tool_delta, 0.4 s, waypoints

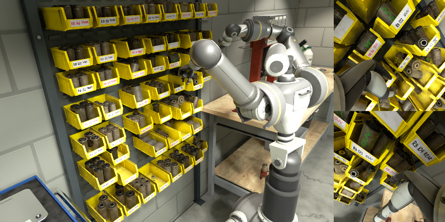R 278 286 1407, 0 100 0, -56 0 83, 81, tips 13 -10 103, 18 89 104, 3 90 105, -11 90 102, -24 88 86. L 81 349 1226, -22 97 10, 58 21 -79, 11, tips 13 -22 104, 14 -56 104, 5 -36 62, -9 -34 55, -18 -33 49. Camera 1619, -2 39 92, 100 5 0

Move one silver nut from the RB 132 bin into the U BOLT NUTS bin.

R500500500 L542423544515492503504t499503501i499497501m500500501r500500501l500500500
